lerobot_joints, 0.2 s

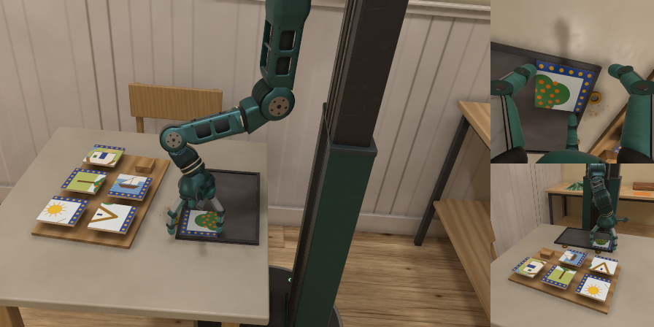R joints -20 -6 84 24 -108 35, 252 112 785, 4 4 -100, 97 -26 3, 125, tips 0 -70 153, 61 35 153, -61 35 153. Torso joints 816. Base. Camera 112 1017 1599, 2 -83 -56, -100 -7 7
{"j1.pos": -20.1, "j2.pos": -6.4, "j3.pos": 84.2, "j4.pos": 24.0, "j5.pos": -107.9, "j6.pos": 35.3, "grip.pos": 84, "thumb_x.pos": 0.0, "thumb_y.pos": -70.5, "thumb_z.pos": 152.8, "index_x.pos": 61.2, "index_y.pos": 35.3, "index_z.pos": 152.5, "middle_x.pos": -61.3, "middle_y.pos": 35.4, "middle_z.pos": 152.5, "t1.pos": 815.7, "forward.pos": 0.0, "left.pos": 0.0, "turn_left.pos": 0.0}

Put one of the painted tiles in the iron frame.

{"j1.pos": -18.4, "j2.pos": -5.1, "j3.pos": 85.4, "j4.pos": 26.4, "j5.pos": -109.1, "j6.pos": 40.3, "grip.pos": 84, "thumb_x.pos": 0.0, "thumb_y.pos": -69.9, "thumb_z.pos": 153.1, "index_x.pos": 61.4, "index_y.pos": 35.2, "index_z.pos": 152.4, "middle_x.pos": -60.2, "middle_y.pos": 35.1, "middle_z.pos": 153.1, "t1.pos": 815.7, "forward.pos": 0.1, "left.pos": 0.0, "turn_left.pos": 0.0}
